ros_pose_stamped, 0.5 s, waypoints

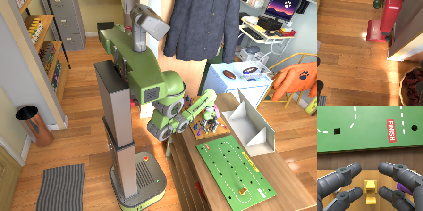R 471 -188 76, -8 -41 -91, -98 19 0, 21, tips 18 -19 146, 18 19 146, -18 19 146, -18 -19 146. L 138 679 314, 8 49 -87, 99 -17 0, 126, tips 18 74 147, 18 -74 147, -18 -74 147, -18 74 147. Base. Camera -280 -704 1093, 38 61 -70, 88 -47 6
right_pose: {position: {x: 0.4710, y: -0.1883, z: 0.0755}, orientation: {x: 0.621, y: -0.754, z: 0.136, w: 0.167}}
right_gripper: {position: 0.0212}
right_thumb: {thumb_x: 0.0184, thumb_y: -0.0185, thumb_z: 0.1462}
right_index: {index_x: 0.0184, index_y: 0.0186, index_z: 0.1463}
right_middle: {middle_x: -0.0184, middle_y: 0.0190, middle_z: 0.1462}
right_ring: {ring_x: -0.0184, ring_y: -0.0186, ring_z: 0.1464}
left_pose: {position: {x: 0.1381, y: 0.6786, z: 0.3136}, orientation: {x: -0.740, y: -0.622, z: -0.196, w: 0.166}}
left_gripper: {position: 0.1261}
left_thumb: {thumb_x: 0.0184, thumb_y: 0.0740, thumb_z: 0.1466}
left_index: {index_x: 0.0184, index_y: -0.0741, index_z: 0.1465}
left_middle: {middle_x: -0.0184, middle_y: -0.0741, middle_z: 0.1465}
left_ring: {ring_x: -0.0184, ring_y: 0.0741, ring_z: 0.1465}
base: {forward: 0.0000, left: 0.0000, turn_left: 0.000}

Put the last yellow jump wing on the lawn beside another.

right_pose: {position: {x: 0.4713, y: -0.1878, z: 0.0760}, orientation: {x: 0.615, y: -0.759, z: 0.136, w: 0.167}}
right_gripper: {position: 0.0130}
right_thumb: {thumb_x: 0.0184, thumb_y: -0.0145, thumb_z: 0.1462}
right_index: {index_x: 0.0184, index_y: 0.0147, index_z: 0.1463}
right_middle: {middle_x: -0.0184, middle_y: 0.0150, middle_z: 0.1462}
right_ring: {ring_x: -0.0184, ring_y: -0.0133, ring_z: 0.1464}
left_pose: {position: {x: 0.1384, y: 0.6785, z: 0.3139}, orientation: {x: -0.745, y: -0.617, z: -0.195, w: 0.163}}
base: {forward: 0.0000, left: 0.0001, turn_left: 0.000}
